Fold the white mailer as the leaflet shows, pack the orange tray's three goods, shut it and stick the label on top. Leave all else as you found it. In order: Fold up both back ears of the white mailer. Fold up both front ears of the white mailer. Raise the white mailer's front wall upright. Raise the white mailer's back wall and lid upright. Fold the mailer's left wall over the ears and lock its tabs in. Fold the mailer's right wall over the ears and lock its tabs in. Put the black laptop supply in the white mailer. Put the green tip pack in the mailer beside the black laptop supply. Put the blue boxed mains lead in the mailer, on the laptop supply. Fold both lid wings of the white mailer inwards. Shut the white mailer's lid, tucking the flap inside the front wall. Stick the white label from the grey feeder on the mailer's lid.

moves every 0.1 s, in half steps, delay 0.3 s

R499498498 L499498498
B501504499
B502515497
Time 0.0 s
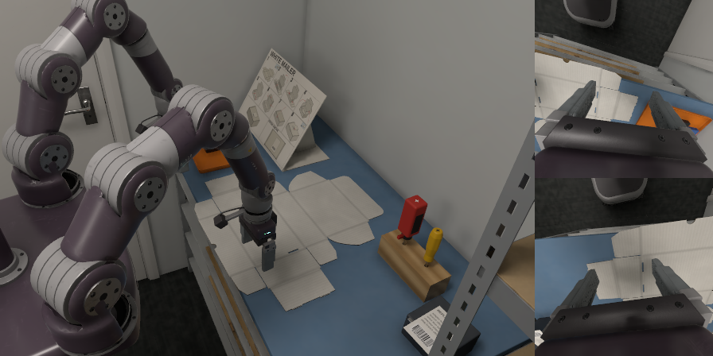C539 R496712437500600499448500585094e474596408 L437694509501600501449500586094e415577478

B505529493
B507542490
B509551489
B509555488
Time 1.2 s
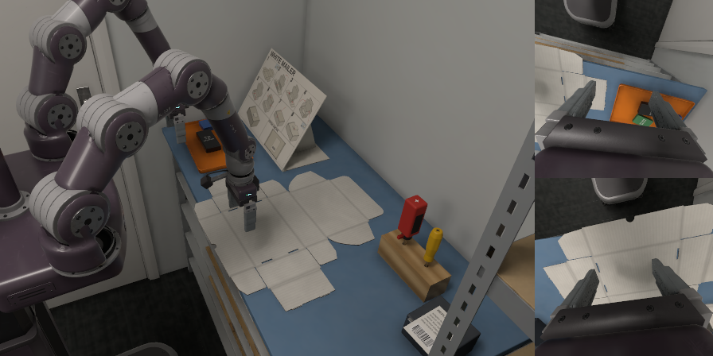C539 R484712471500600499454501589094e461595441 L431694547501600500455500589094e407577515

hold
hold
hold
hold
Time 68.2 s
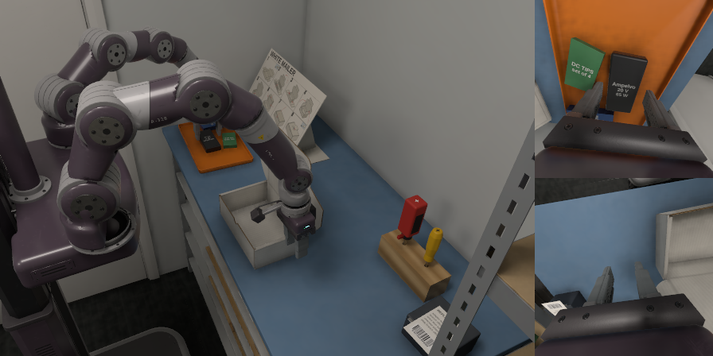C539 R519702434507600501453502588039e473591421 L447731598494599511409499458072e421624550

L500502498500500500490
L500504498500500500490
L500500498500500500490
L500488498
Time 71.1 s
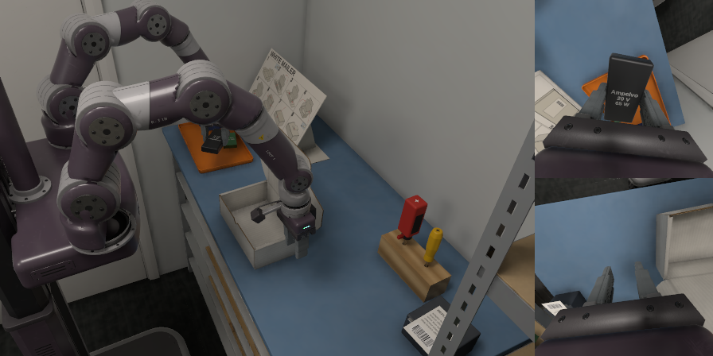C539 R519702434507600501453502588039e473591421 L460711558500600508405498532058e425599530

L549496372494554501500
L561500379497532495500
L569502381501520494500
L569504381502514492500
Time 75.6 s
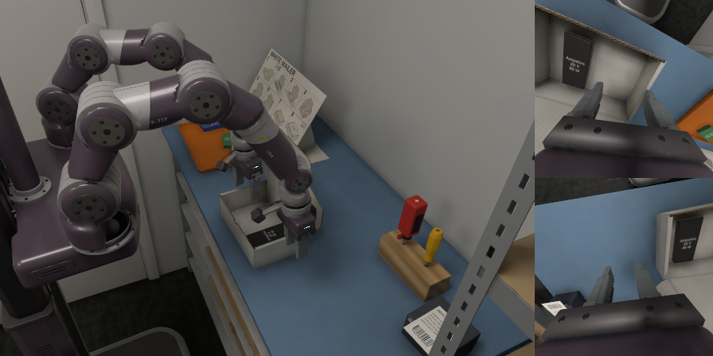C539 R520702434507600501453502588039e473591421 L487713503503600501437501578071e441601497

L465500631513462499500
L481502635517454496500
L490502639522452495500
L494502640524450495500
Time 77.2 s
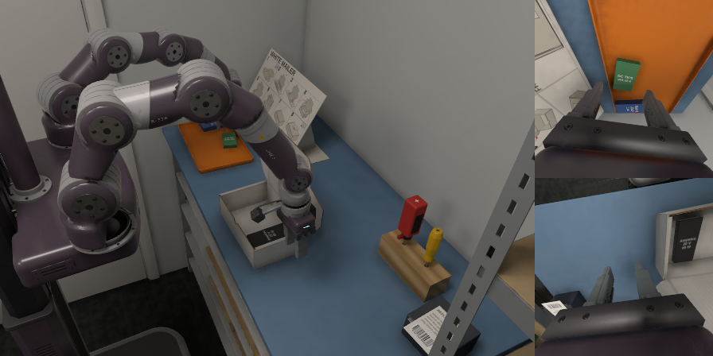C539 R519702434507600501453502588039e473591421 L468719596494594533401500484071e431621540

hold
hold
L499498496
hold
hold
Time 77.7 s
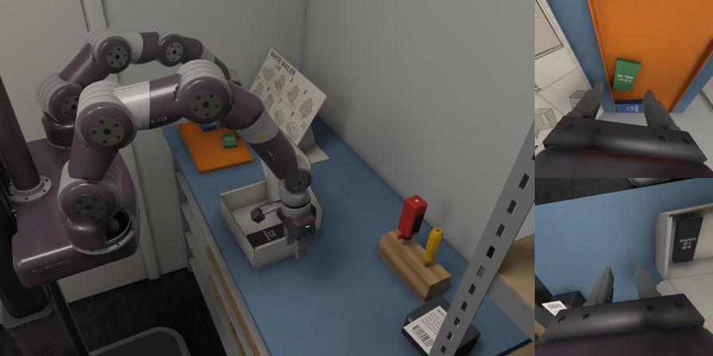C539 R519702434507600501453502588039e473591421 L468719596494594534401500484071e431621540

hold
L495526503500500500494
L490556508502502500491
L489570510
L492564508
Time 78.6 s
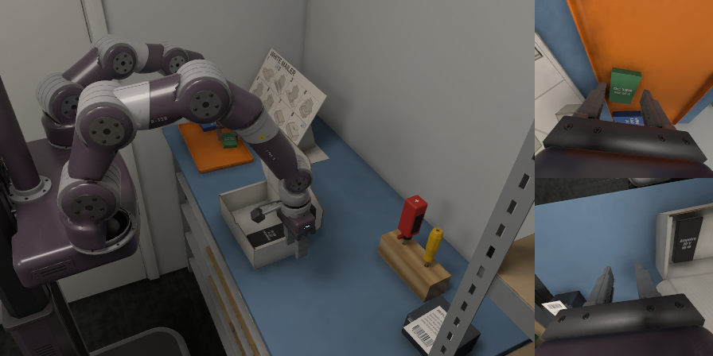C539 R519702434507600501453502588039e473591421 L467732598494594534401499485062e431632542

L502504499500500500490
L500502500500500500490
L500488500
L500470500
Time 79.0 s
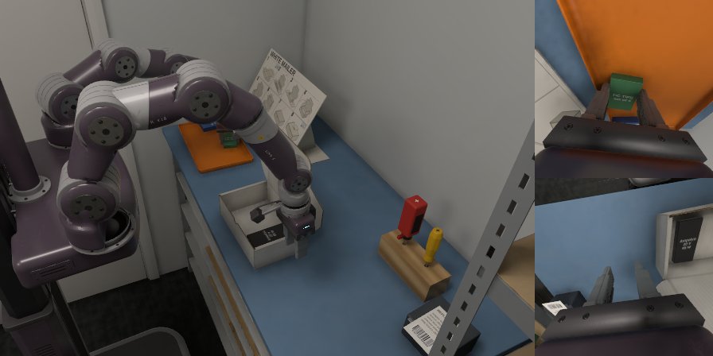C539 R519702434507600501453502588039e473591421 L467735598494594534401500485049e432636542

L499442498
L497428497
L497448497
L497480497
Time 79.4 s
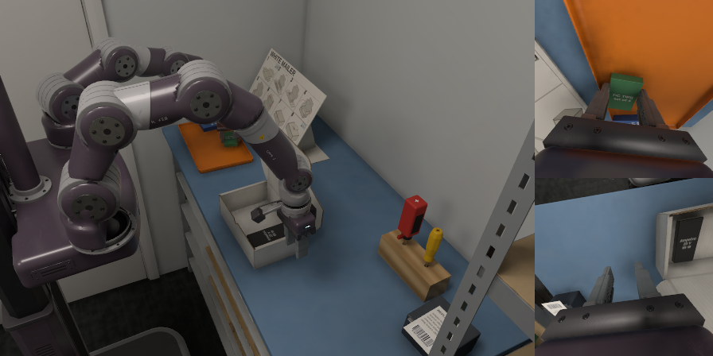C539 R520703434507600501453502588039e473591421 L467732599494594534401500485049e432633542

hold
hold
hold
hold
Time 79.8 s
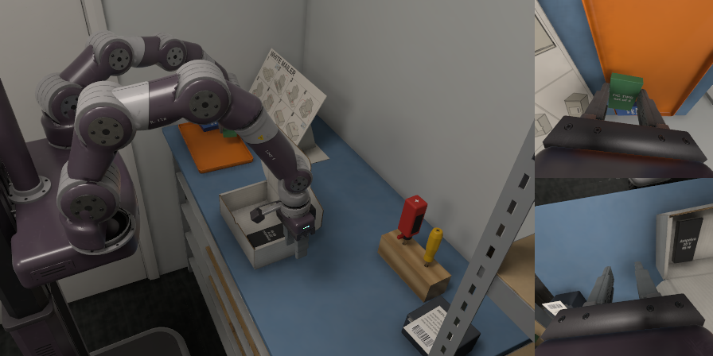C539 R519702434507600501453502588039e473591421 L467722598494594534401500485049e431625541

hold
L496496499
hold
hold
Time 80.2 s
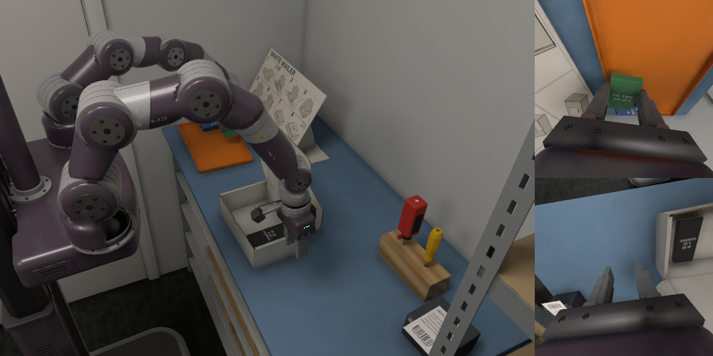C539 R519702434507600501453502588039e473591421 L467723598494594534401499485049e431625541

hold
L499460459500516500500
L501426418498532500500
L499428389493544503500
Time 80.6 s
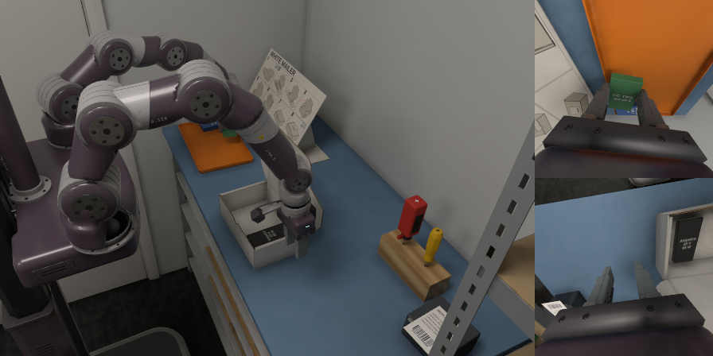C539 R519702434507600501453502588039e473591421 L467723598494594534401499485049e431624542

L498454376486552507500
L498476368481558512500
L499490366476560513500
L497494364474562512500
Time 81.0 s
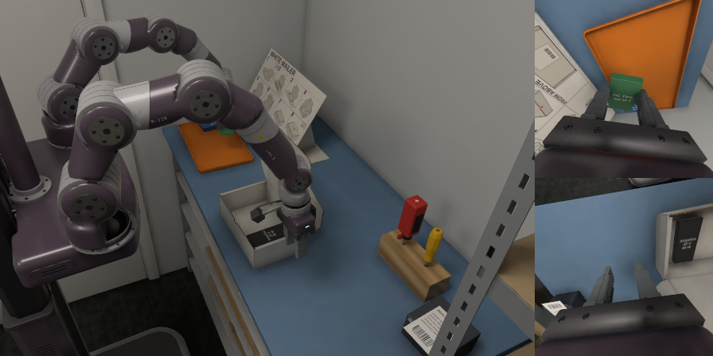C539 R519702434507600501453502588039e473591421 L467711581502594533401499511049e428608533

L497494364474564512500
L496492361476564513500
L498494362477560511500
L518500371487548501500
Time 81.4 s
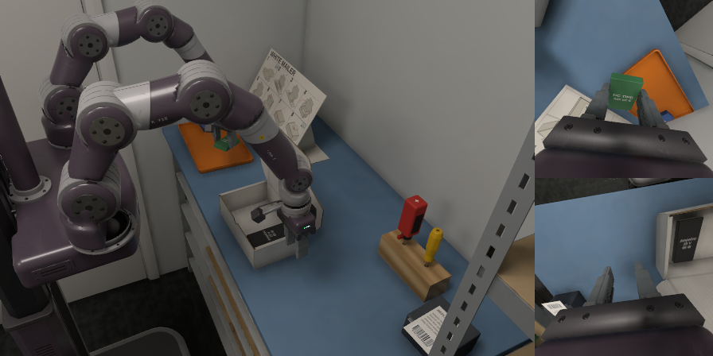C539 R520702434507600501453502588039e473591421 L468708553505598517415495553049e428597523

L540506380498534489500
L558510386507520481500
L567510390512514476500
L571512391512512474500
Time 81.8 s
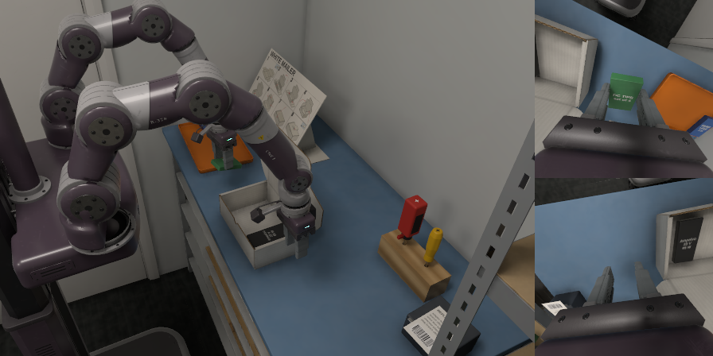C539 R519702434507600501453502588039e473591421 L470708525505600505443498582049e431592511

L570518395513512472500
L556548419509508478500
L537576447506506485500
L520576478
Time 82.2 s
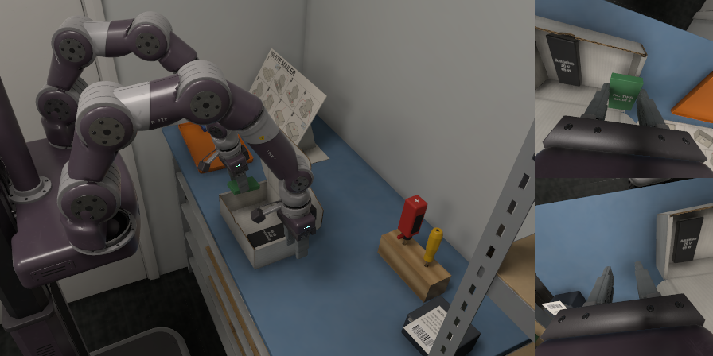C539 R520702434507600501453502588039e473591421 L485711501521597513451499587049e434596495

L509558496
L506548501
L503544503
L500532502
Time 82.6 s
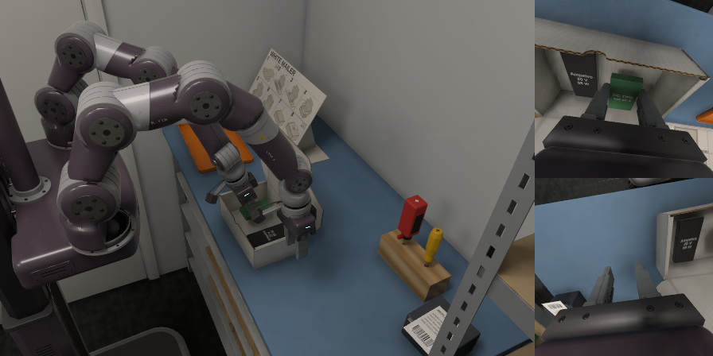C539 R520703434507600501453502588039e473591421 L493725492529594516454499589049e436612486

L498522500500500498500
L498514500
L498510501500500498513
hold
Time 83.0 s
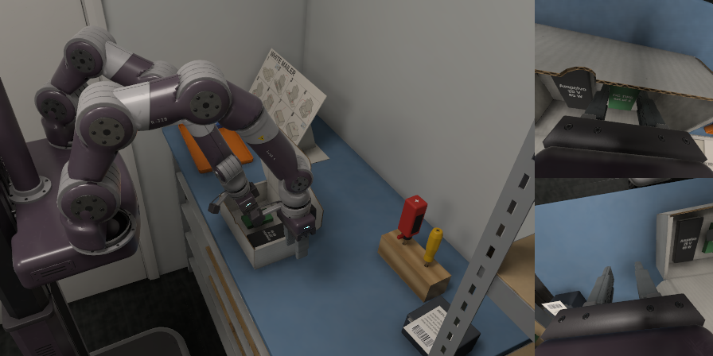C539 R519702434507600501453502588039e473591421 L493734492530594516454500589049e438621486

hold
hold
L498498500
hold
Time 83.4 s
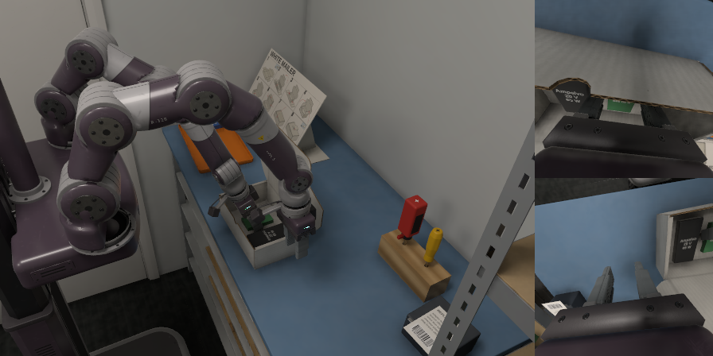C539 R519702434507600501453502588039e473591421 L493736492531594516454500589062e437624486

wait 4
L497498503
hold
hold
hold
L498480500
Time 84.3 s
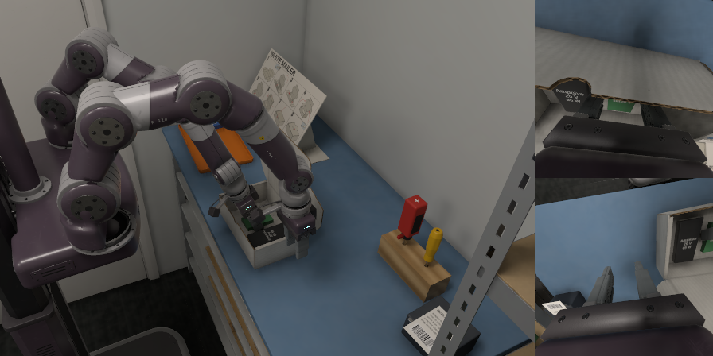C539 R520702434507600501453502588039e473591421 L493736493531594516454500589062e437624486

L498454501500500502500
L489418502492500515500
L477394511487500528506
L457408545485500529500e507402547
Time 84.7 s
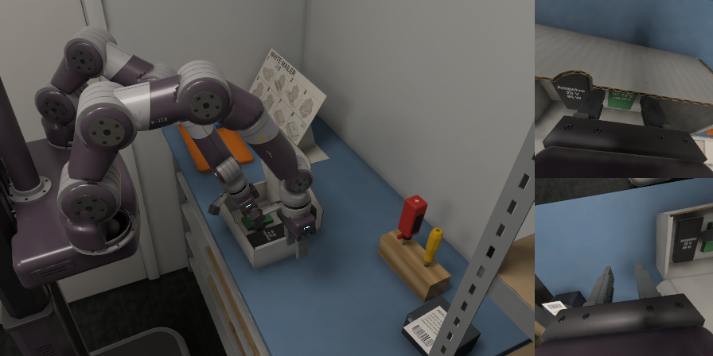C539 R520703434507600501453502588039e473591421 L494733493531594516454500589062e437623486

L440442582486500525511e480444569
L432470607487500522500e479470579
L430486615490500518504
L435496620495500513500
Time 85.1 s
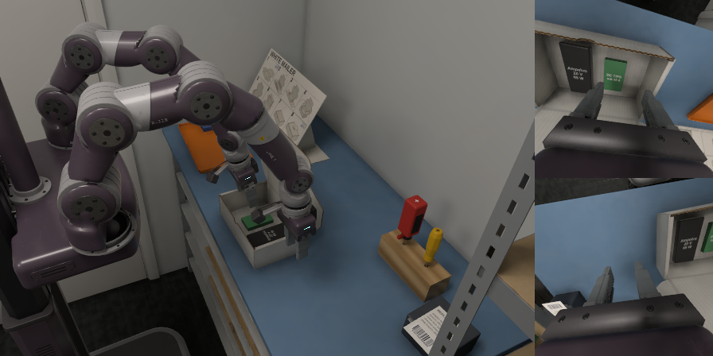C539 R520703433506600502453502588039e473591421 L488715499515599508454500589074e440602491

L441498622498500508500
L450498626501498502500
L455498629503498495500
L461500631506500491500
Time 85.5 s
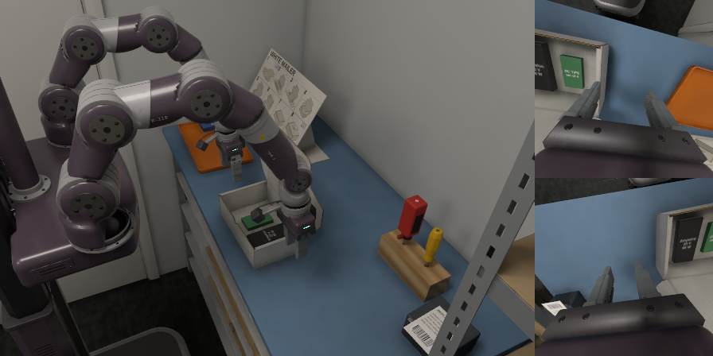C539 R519702434507600501453502588039e473591421 L474712524505600502455501589078e435597508

L463500631509500490500
L463500631509500488500
L465500633509500488500
L465502633509498488500
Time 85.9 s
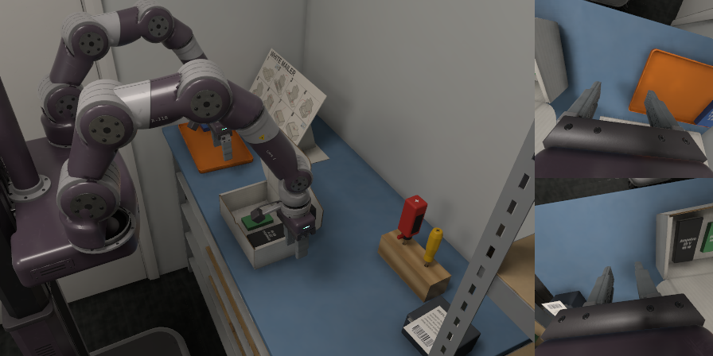C539 R519702434507600501453502588039e473591421 L466712552509600504455501589078e428598525

L465500633509498488500
L465500633509500488500
L463500631507500487500
L463500631508498485500
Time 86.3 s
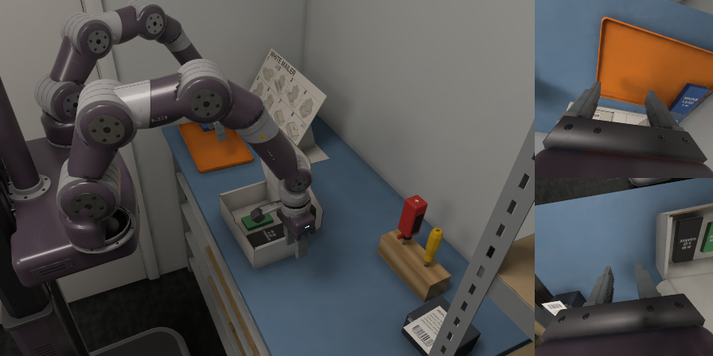C539 R519702434507600501453502588039e473591421 L458713580518598509454500589078e420602539

L465504630509498488500
L466518619508500492500
L468530601506500493500
L476526566
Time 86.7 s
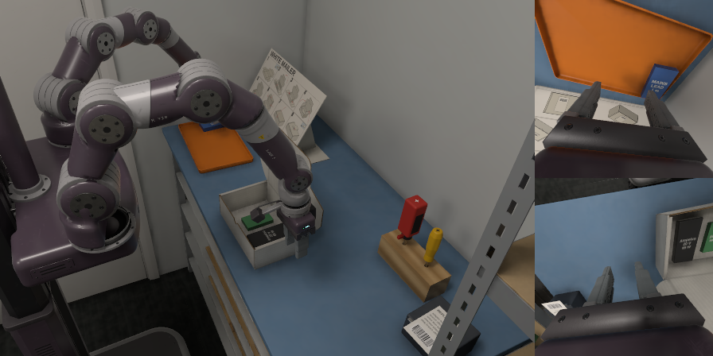C539 R519702434507600501453502588039e473591421 L451713608527595513454501589078e411611552

L486514532505498497500
hold
L498498500
hold
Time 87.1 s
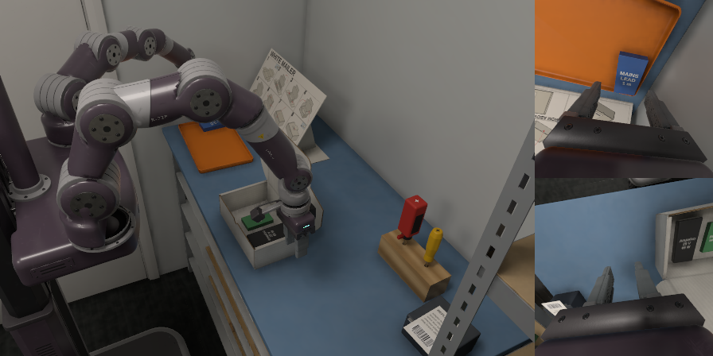C539 R519702434507600501453502588039e473591421 L446718627530594515455501589078e406628562

hold
hold
hold
hold
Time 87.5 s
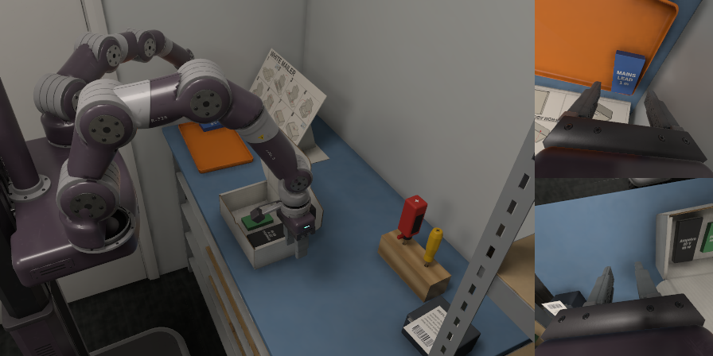C539 R519702434507600501453502588039e473591421 L445718627531594516454500589078e405629562

L499496494
hold
hold
hold
L520516492
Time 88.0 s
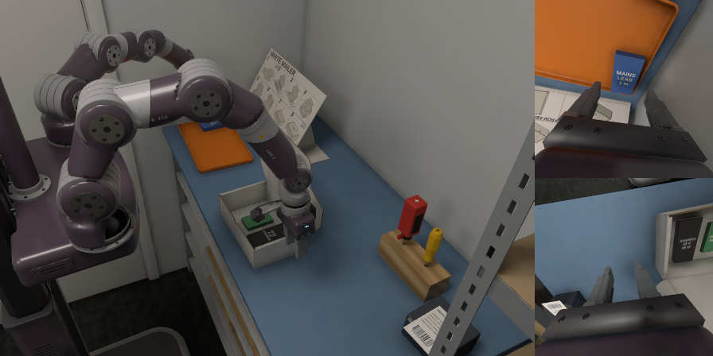C539 R519702434507600501453502588039e473591421 L445719627531594516454500589078e405629562

L542538487500502502497
L544554488
L535554492
L519536496500500498500
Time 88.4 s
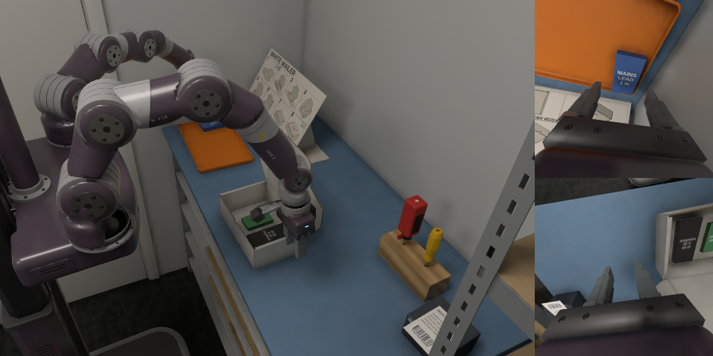C539 R519702434507600501453502588039e473591421 L447720627531594516454500589078e406630562

hold
hold
L497496495
hold
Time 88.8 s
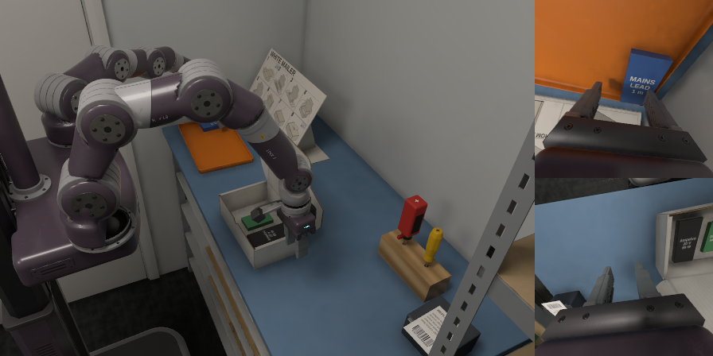C539 R520702434507600501453502588039e473591421 L455731625530594515455500589075e410643561

hold
hold
hold
hold
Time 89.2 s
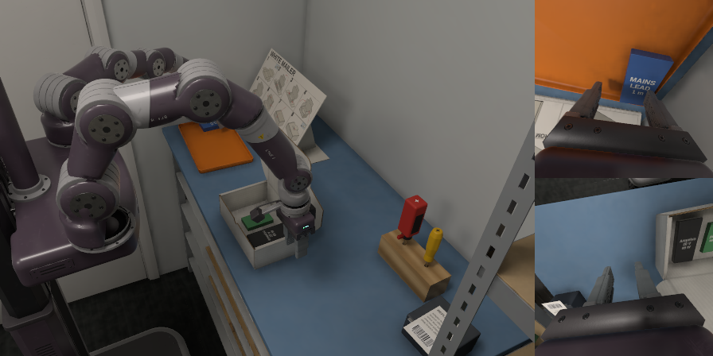C539 R519702434507600501453502588039e473591421 L454731625530594515455500589075e410643561

L499500498
L499504498
L499508498
L499508498
L499498498
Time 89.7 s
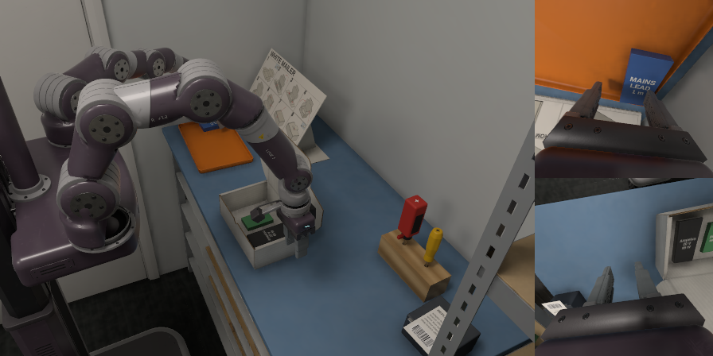C539 R519702434507600501453502588039e473591421 L454731625530594515455500589075e410643561

hold
hold
hold
hold
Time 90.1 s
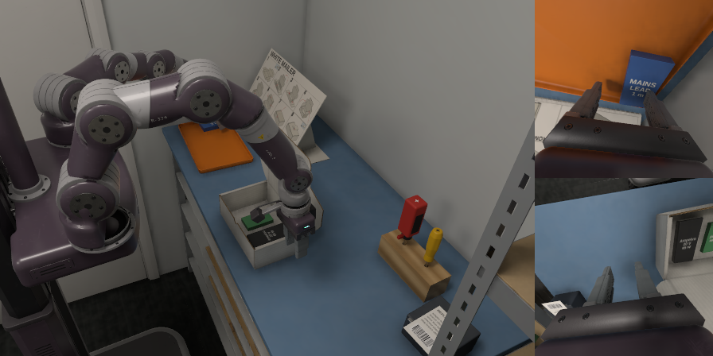C539 R519702434507600501453502588039e473591421 L454732625530594516455500589075e410645561

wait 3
L499500496
L500500490
L503500480
L504500474
L504498474
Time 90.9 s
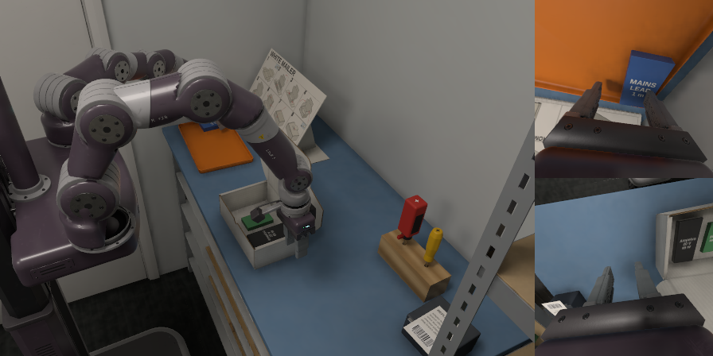C539 R519702434507600501453502588039e473591421 L454732625530594516455500589075e410645561

L502490482
L497480493
L479472511
L464472522
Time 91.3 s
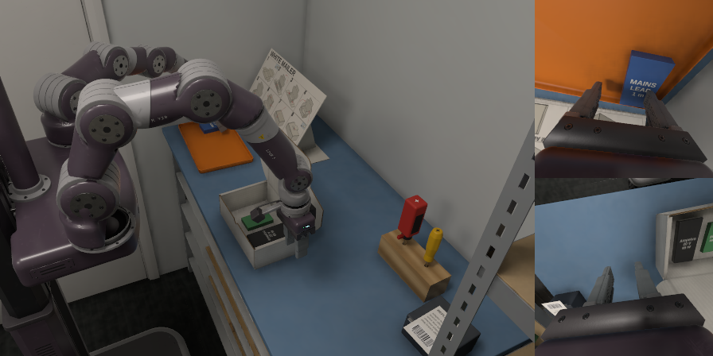C539 R519702434507600501453502588039e473591421 L455732621530594516455500589075e411640560

L469480517
L484490508
L494496501
hold
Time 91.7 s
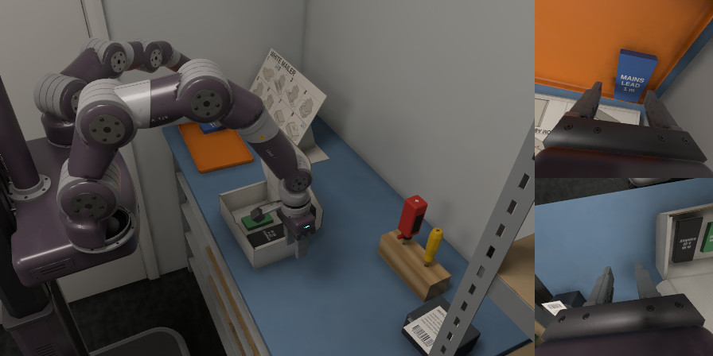C539 R519702434507600501453502588039e473591421 L451727624531594516455500589075e409636561

L499496498
hold
hold
hold
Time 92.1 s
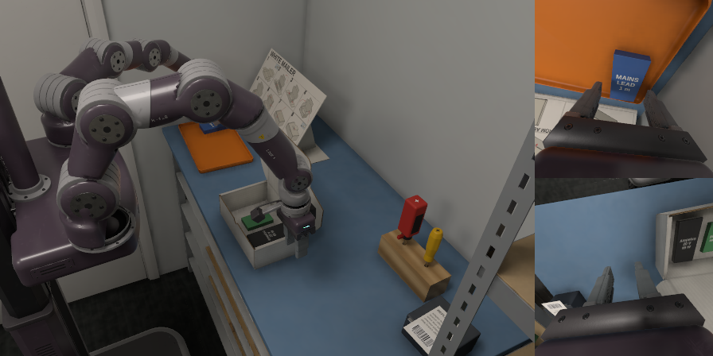C539 R519702434507600501453502588039e473591421 L450727625530594515455500589075e408636562

L500526498500500500497
L502552500500498500497
L502546500
L500524500502500499460
L500506502502500499460
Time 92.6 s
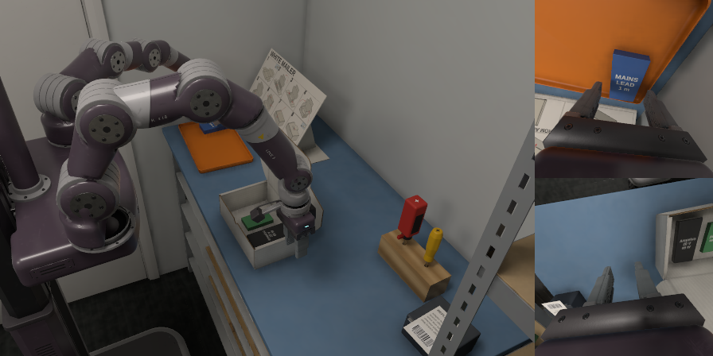C539 R519702434507600501453502588039e473591421 L450729625530594515455500589072e408638562

L496504499500500500490
L496504499500500500490
L498500500500500500490
L498488500
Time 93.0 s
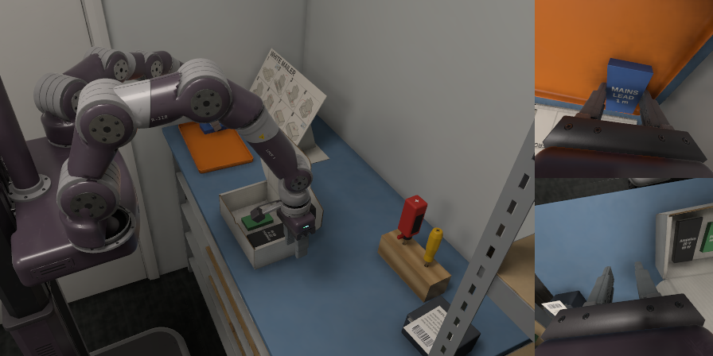C539 R519702434507600501453502588039e473591421 L450735626530594516454500589058e408646562

L498470500
L499442498
L497424495
L497444495
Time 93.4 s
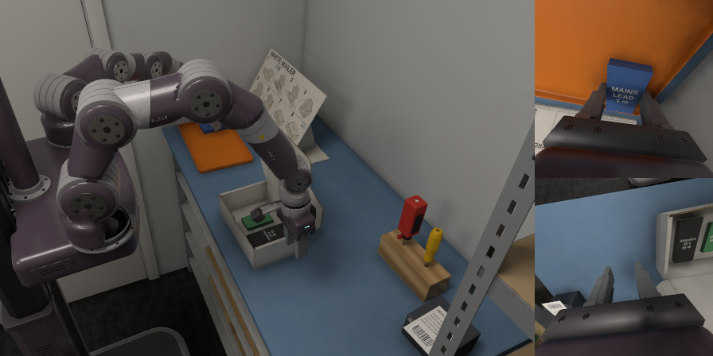C539 R519702434507600501453502588039e473591421 L450735626530594515454500589058e408645562

L499478496
L500496498500500500500
hold
L500492490
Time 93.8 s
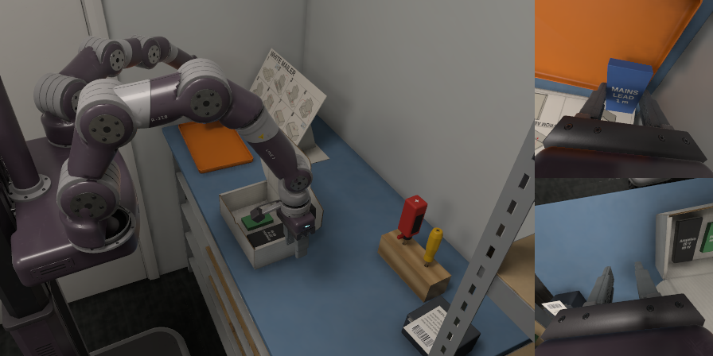C539 R519702434507600501453502588039e473591421 L450723626530594516454500589058e408633562

L509464451
L518438408
L522432382499500504500
L524446372496502507500
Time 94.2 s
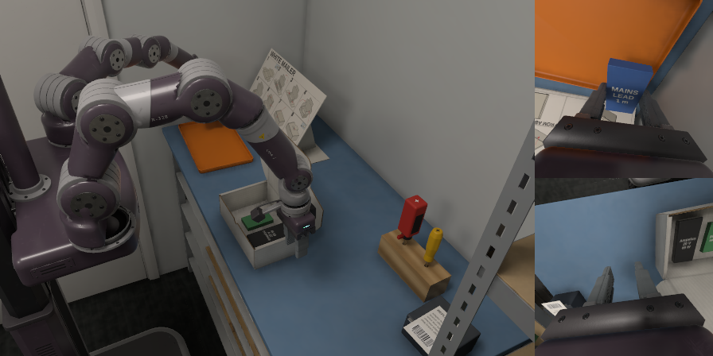C539 R519702434507600501453502588039e473591421 L450723625530594516454500589058e408632562

L525468368491502510500
L523488366491502514500
L523496366490500516500
L524494364490500516500
